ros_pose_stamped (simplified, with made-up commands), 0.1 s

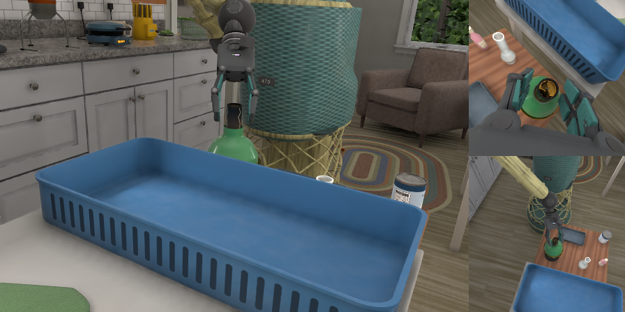R 702 167 231, 53 32 -78, 52 -85 0, 59. Camera 1442 584 441, -82 -46 -35, -50 86 5
pose: {position: {x: 0.7021, y: 0.1666, z: 0.2308}, orientation: {x: -0.909, y: -0.255, z: -0.316, w: 0.090}}
gripper: {position: 0.0586}

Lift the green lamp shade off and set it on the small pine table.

pose: {position: {x: 0.7077, y: 0.1707, z: 0.2152}, orientation: {x: -0.909, y: -0.255, z: -0.318, w: 0.090}}
gripper: {position: 0.0533}
